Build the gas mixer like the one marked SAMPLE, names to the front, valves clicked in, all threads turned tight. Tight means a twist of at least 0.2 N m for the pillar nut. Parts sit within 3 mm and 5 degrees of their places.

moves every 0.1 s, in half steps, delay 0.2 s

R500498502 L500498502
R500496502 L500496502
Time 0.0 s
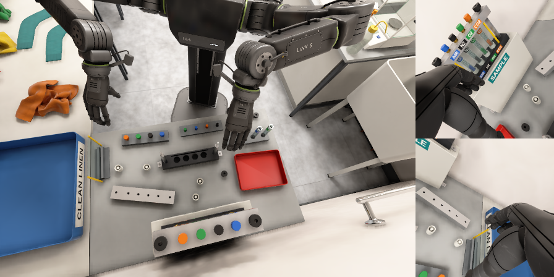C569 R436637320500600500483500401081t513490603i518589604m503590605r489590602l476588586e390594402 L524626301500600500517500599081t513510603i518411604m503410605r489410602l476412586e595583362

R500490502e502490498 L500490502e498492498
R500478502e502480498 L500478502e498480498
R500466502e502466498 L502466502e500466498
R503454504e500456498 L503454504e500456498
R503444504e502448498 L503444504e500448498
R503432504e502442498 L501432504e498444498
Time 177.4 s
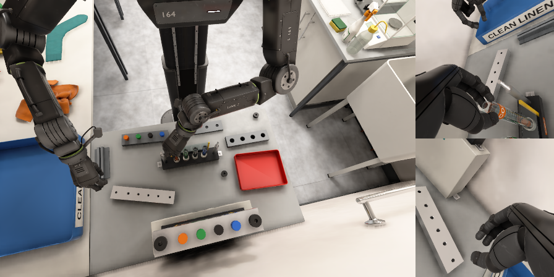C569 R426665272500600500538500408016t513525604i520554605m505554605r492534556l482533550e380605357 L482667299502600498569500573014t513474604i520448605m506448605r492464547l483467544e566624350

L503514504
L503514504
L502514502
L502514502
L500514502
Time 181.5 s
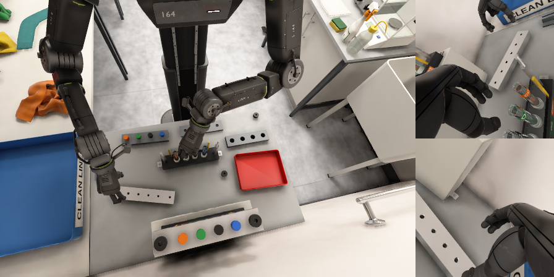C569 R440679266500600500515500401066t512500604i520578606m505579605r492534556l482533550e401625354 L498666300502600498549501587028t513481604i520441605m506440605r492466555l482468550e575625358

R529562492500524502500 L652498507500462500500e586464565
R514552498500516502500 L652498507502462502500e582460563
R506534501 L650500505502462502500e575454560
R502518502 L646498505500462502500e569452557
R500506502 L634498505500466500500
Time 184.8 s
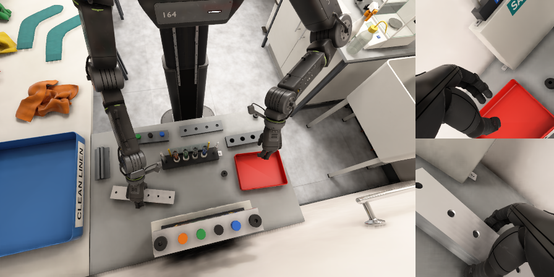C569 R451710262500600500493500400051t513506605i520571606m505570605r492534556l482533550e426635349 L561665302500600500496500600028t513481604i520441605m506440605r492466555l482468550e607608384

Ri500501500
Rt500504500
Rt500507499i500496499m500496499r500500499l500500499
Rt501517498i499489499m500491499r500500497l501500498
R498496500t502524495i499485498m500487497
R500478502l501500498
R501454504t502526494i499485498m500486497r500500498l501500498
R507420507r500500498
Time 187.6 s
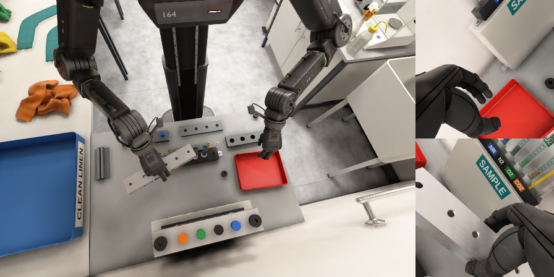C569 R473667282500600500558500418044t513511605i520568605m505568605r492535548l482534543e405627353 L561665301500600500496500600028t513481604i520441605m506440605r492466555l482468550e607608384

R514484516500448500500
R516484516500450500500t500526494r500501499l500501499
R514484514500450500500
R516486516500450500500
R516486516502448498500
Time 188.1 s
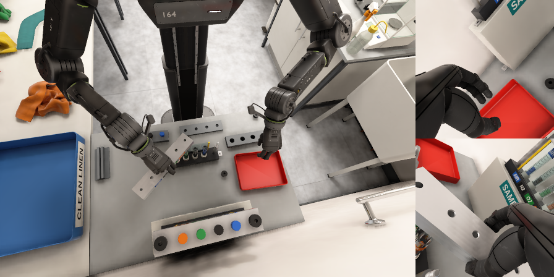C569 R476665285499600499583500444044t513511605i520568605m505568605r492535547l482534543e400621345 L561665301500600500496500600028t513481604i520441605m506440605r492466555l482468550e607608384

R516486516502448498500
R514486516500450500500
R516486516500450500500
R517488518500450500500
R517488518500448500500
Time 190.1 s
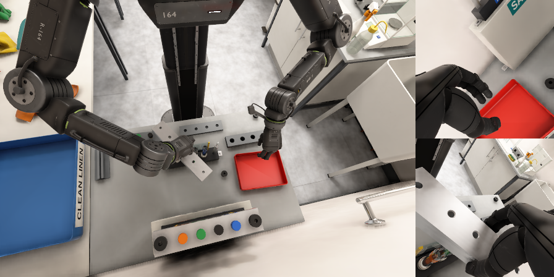C569 R490661297500600500567500574044t513511605i520568605m505568605r492536547l482535542e412602311 L561665301500600500496500600028t513481604i520441605m506440605r492466555l482468550e607608384

R514490516500450500500e554454454
R515492518500448500500e557454458
R515496518500448500500e561454461
R514500516500450500500e566456464
R514504514500450500500e566460470
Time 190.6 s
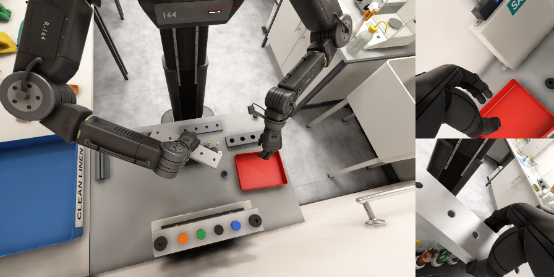C569 R493660300500600500537500593044t513511605i520568605m505568605r492536547l482535542e421594302 L561665301500600500496500600028t513481604i520441605m506440605r492466555l482468550e607608384

R512508512500450500500e571460474
R508510511500450500500e572464478
R505514507498450500500e572464482
R501516506498456500500e565472487
R501518504500462500500e559478492
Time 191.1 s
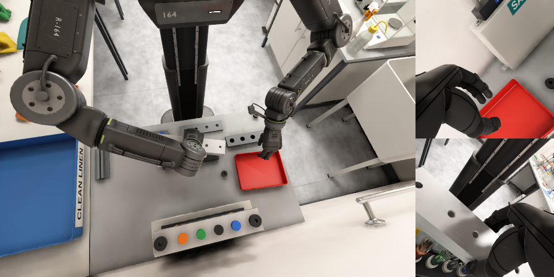C569 R496662302500600500502500600044t513511605i520568605m505568605r492536547l482535542e435586296 L561665301500600500496500600028t513481604i520441605m506440605r492466555l482468550e607608384

R498512502500476500500e542484494
hold
hold
hold
hold
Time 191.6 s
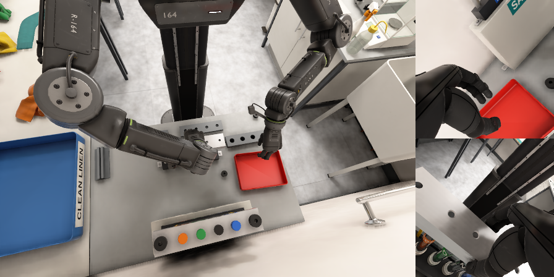C569 R497667303500600500479500598044t513511605i520568605m505568605r492536547l482535542e445582294 L561665302500600500496500600028t513481604i520441605m506440605r492466555l482468550e607608384

hold
hold
R496494503
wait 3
Rm500487497l501498502
hold
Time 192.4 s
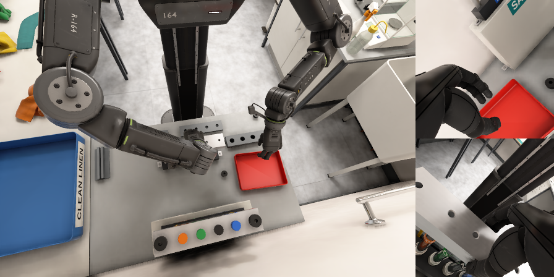C569 R496667303500600500478500598044t513511605i520568605m505568605r492536547l482535542e445582294 L561665301500600500496500600028t513481604i520441605m506440605r492466555l482468550e607608384

hold
Rl501499502
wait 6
R498498502
R497500505
R497502505
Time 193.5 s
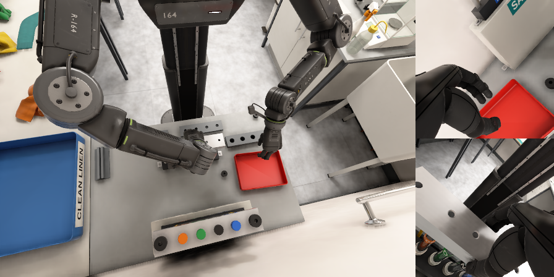C569 R496667303500600500478500598044t513511605i520568605m505568605r492536547l483532545e445582294 L561665301500600500496500600028t513481604i520441605m506440605r492466555l482468550e607608384

R499502504
R498504502
R498506502
R498508502
R498510502
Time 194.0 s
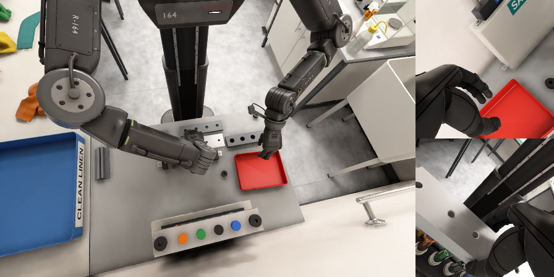C569 R496668303500600500478500598044t513511605i520568605m505568605r492536547l483532545e445583294 L561665301500600500496500600028t513481604i520441605m506440605r492466555l482468550e607608384

R498510502
R498510502
R498508502
R498508502
R498508502
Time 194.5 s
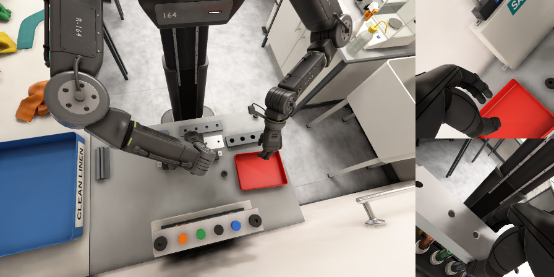C569 R496671303500600500479500598044t513511605i520568605m506568605r492536547l483532545e446585295 L561665301500600500496500600028t513481604i520441605m506440605r492466555l482468550e607608384

R496510503
R496510503
R496510503
R498510502
R498510502
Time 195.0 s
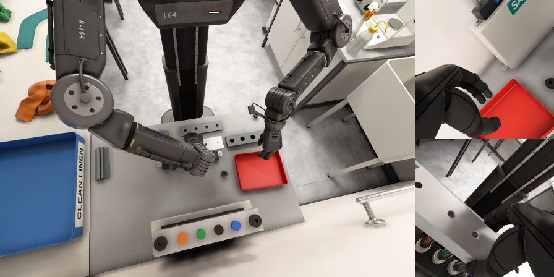C569 R496674303500600500478500598044t513511605i520568605m505568605r492536547l483532545e447587295 L561665301500600500496500600028t513481604i520441605m506440605r492466555l482468550e607608384

R498510502
R498506502
R498502502
hold
hold
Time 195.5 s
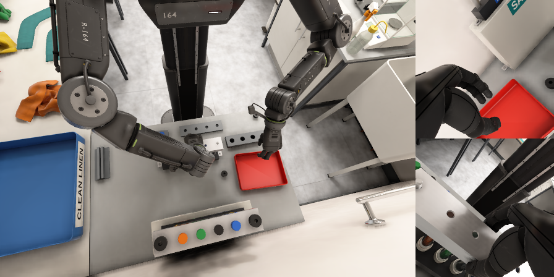C569 R496677303500600500479500598044t513511605i520568605m506568605r492536547l483532545e447589296 L561665302500600500496500600028t513481604i520441605m506440605r492466555l482468550e607608384

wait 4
R498500502t501519497i499490499m500491498 L503506520500502500500t500504500i499496501m499497500
R498498502t500505500i500497500m500497500 L508516541500504500500t500505500i499495501m499495500
R498496502t500499500i500501500m500501500 L516528570500506500500m500496500
R498490502t500499500i500501500m500501500 L521538594500508500500i500498500
R498474502t500499500i500502500m500502500e497480492 L526546613500508500500
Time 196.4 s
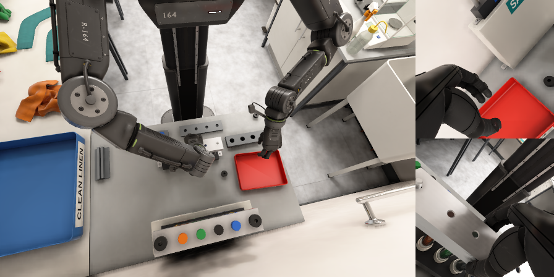C569 R496677303500600500478500598045t513511605i520569605m506569605r492536547l483532545e448589296 L562666304500600500496500600033t513483604i520438606m505438606r492466555l482468550e608607386

R498456502500504500500t500498500i500502500m500502500e488468490 L530552625500510500500
R496450501500518500500t500493500i500506500m500506500r500500501l500500501e474464488 L531554631500510500500
R492452497500532500500t500492499i500507500m500507500r500498503l500500503 L531556635500510500500
R485462496500544500500t500494500i500504500m500504500r500499503 L531556635502510500500
R477468491500548500500t500498500r500498505 L531556633502510500500
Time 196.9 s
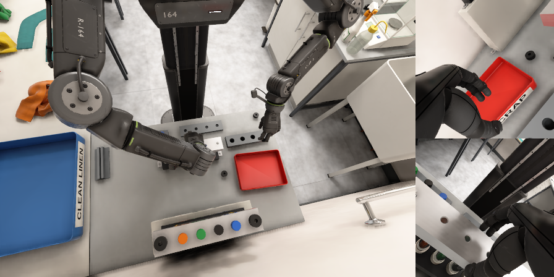C569 R496672303500600500481500598053t513507605i520572606m506573606r492536547l483532546e446585295 L568676325500600499502501600037t512485604i520436606m506436606r492466555l482468550e613598400

R470476488500550500500r500500503l500500501 L530554629502510500500
R466484485500550500500t500501500r500500503l500500501 L528554625502510500500e500472540
R464490485500550500500r500500502 L523558606500510498500e493490535
R462496485500550500500 L518562582500508498500e484512531
R462498485500550498500r500500502l500501501 L511560551500506500500e477530525
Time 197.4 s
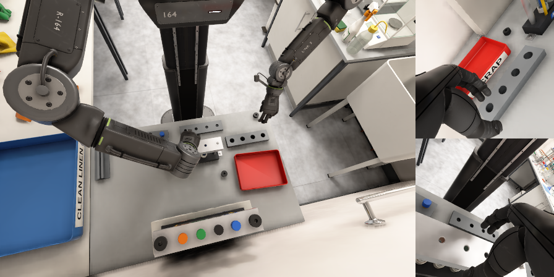C569 R492666301500600499513501599063t512501605i520577606m506577606r492535553l482532549e433581294 L574687351499600500509500600037t512486604i520436606m506436606r492466555l482468550e614590412

R461500483500552498500r500500501 L504552528
R461500483500552498500e436492517 L501534510
R461498483502550500500e444490516
R461498483500550500500
R462498485500550500500
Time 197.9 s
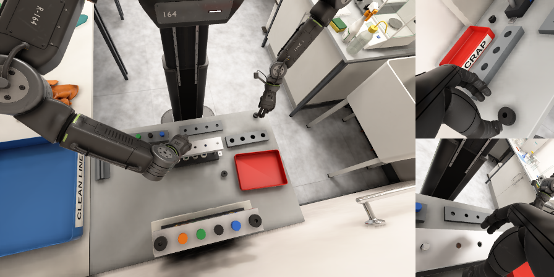C569 R485665298500600499547501588062t513502605i520577606m506577606r492534555l482533550e420580297 L577698362499600500513500599037t512486604i520436606m506436606r492466555l482468550e610594417

R462500485500550500500
R462500485500550500500
R461500483500550500500
R463498483500550498500e451488525
R463498483500550498500e455486525
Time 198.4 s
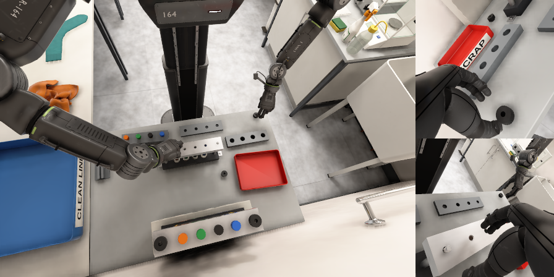C569 R478665294500600500574500567062t513502605i520577606m506577606r492534555l482533550e408578301 L577699362499600500513500599037t512486604i520436606m506436606r492466555l482468550e610595417

R464498485500550498500
R462500485500550500500
R462498485500550500500
R461498483500550500500
R464498485500550500500
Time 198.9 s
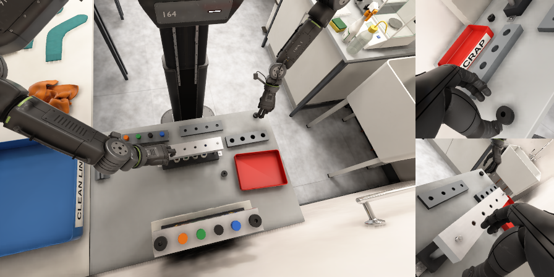C569 R471665290500600500593500537062t513502605i520577606m506577606r492534555l482533550e399576307 L577699362499600500513500599037t512486604i520436606m506436606r492466555l482468550e610595417

R464500485500550500500
R464500485500552500500e467490527
R464498485500552500500e466498531
R464498485500550500500e465502535
R464498485500550498500e467504535
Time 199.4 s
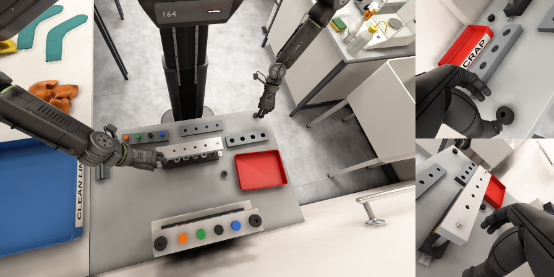C569 R463665287500600500600500503062t513502605i520577606m506577606r492534555l482533550e392573312 L577699362499600500513500599037t512486604i520436606m506436606r492466555l482468550e610595417

R463498483500550498500e469510537
R463500483500550500500e471512536
R463498483498550500500e469514541
R464500485498552500500e472520542
R464498485498552500500
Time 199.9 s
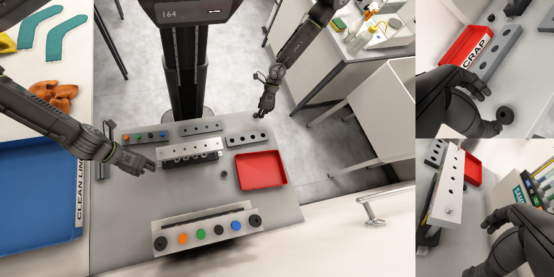C569 R456665283500600500595500468062t513502605i520577606m506577606r492534555l482533550e385574319 L577699362499600500513500599037t512486604i520436606m506436606r492466555l482468550e610595417

R461498483500552500500
R461498481500552500500
R463498483500550500500
R463498483498550500500
R463498483498550500500
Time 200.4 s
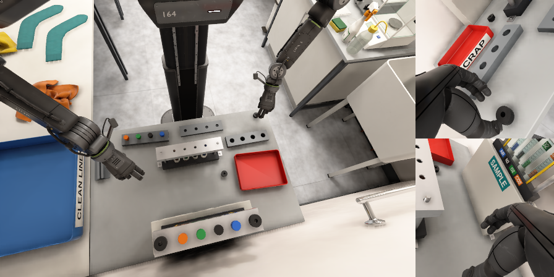C569 R449665280500600500578500437062t513502605i520577606m506577606r492534555l482533550e380578327 L577699362499600500513500599037t512486604i520436606m506436606r492466555l482468550e610595417

R464498485498552500500
R464498485498550498500
R468498486498548498500
R476500489500534500500
hold
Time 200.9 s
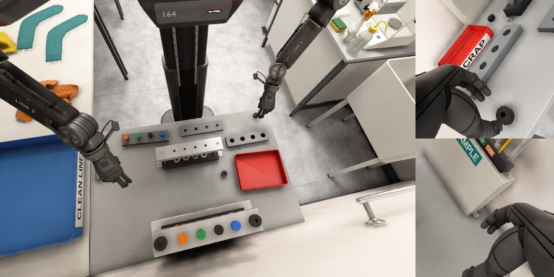C569 R441665276500600500551500414062t513502605i520577606m506577606r492534555l482533550e377580332 L577699362499600500513500599037t512486604i520436606m506436606r492466555l482468550e610595417

hold
hold
hold
hold
hold
R501500504
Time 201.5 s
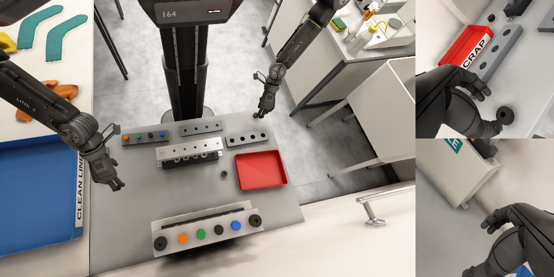C569 R438665275500600500538500407062t513502605i520577606m506577606r492534555l482533550e377581333 L577699362499600500513500599037t512486604i520436606m506436606r492466555l482468550e610595417

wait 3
L499514504t500497500i500503500m500503500
L499530504500502498500t500495499m500503499
L499546504t500498500m500502500
L501550504t500497500i500502500m500502500
L499544504t501493499i500505499m500504499r500500498l501499499
L498534502t500500501i500500499m500501500r499500500l501500500
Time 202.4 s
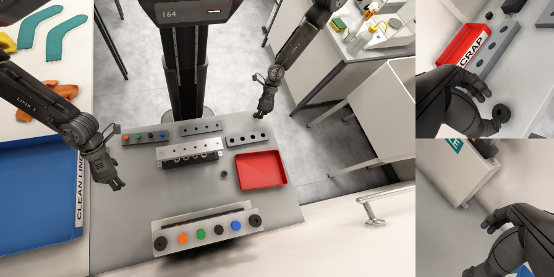C569 R439665275500600500538500408062t513502605i520577606m506577606r492534555l482533550e377581333 L577703362500600500513500599031t513482604i520438606m506438605r492466555l482468550e608598418

L498520502i500499500m500499500r500500501
Lr500500501l500500501
Lt500502500
hold
hold
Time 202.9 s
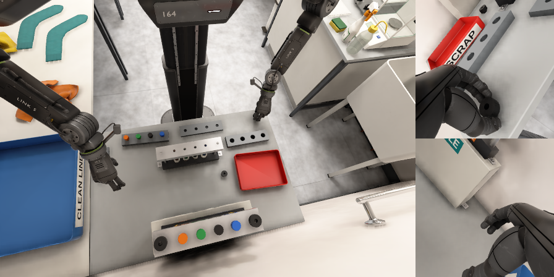C569 R438665275500600500538500408062t513502605i520577606m506577606r492534555l482533550e377581333 L576709362500600500514500599030t513482605i520439605m506439605r492466555l482467550e604603419

Lt500494500i500505500m500505500
hold
Lt500494500i500505500m500505500
Lt500495500i500505500m500505500
Lt500497499i500502500m500501500
Lt501492498i500503499m500502499r500500499l500500499
Lt501486496i499505498m499504498r500500497l500500498
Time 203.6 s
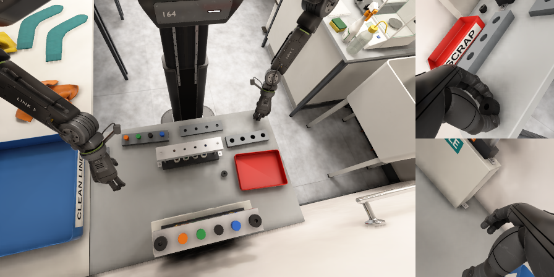C569 R438665275500600500538500408062t513502605i520577606m506577606r492534555l482533550e377581333 L576709362500600500514500599022t513478605i520444606m506444605r492466555l482467550e604603419

Lt501486496i499507498m499506498l501500498
L500488500t501486496i499508498m500507498l501500498
L498470498r500500498l501500498
L488448488r500500498
L469430470r500500498l500500498
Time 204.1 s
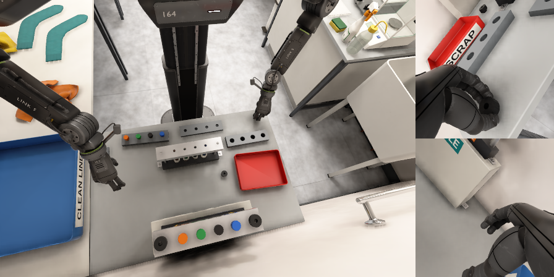C569 R439665275500600500538500408062t513502605i520577606m506577606r492534555l482533550e377581333 L576709362500600500513500599019t513476604i520444605m505444605r492466553l483467548e604603419

L448422449
L428422432r500500498l500500498
L416424421
L410426418
L409426414r500499498l500499499
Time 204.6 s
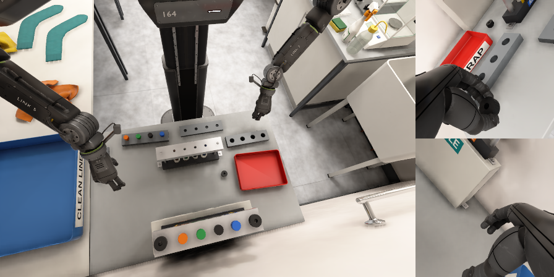C569 R439665275500600500538500408062t513502605i520577606m506577606r492534555l482533550e377581333 L570696355501600500513500599019t513476604i520444605m506444605r492466550l482467545e610598413

L407428414e484548444
L409428412
L409428412
L409428412
L409428412r499499499l500499499
